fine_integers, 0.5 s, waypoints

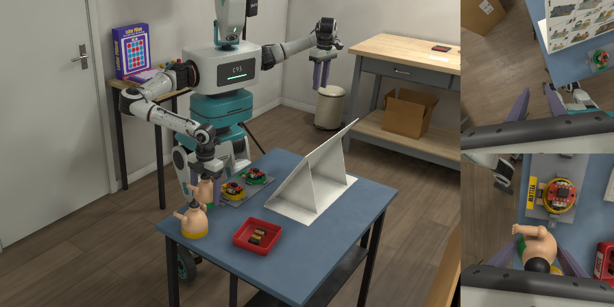R 457 -374 45, 0 0 -100, 96 26 0, 91. L 360 290 314, 0 0 -100, 6 -100 0, 42. Base. Camera 1621 -1161 979, -70 54 -47, 60 80 2
45724,-37397,4524,19053,24965,62,9071,35988,28976,31416,31374,888,-19,4173,0,0,0

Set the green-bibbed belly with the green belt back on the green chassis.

44395,-26944,11321,19039,25000,43,8184,35984,28992,31409,31372,886,-16,4173,-3,3,3
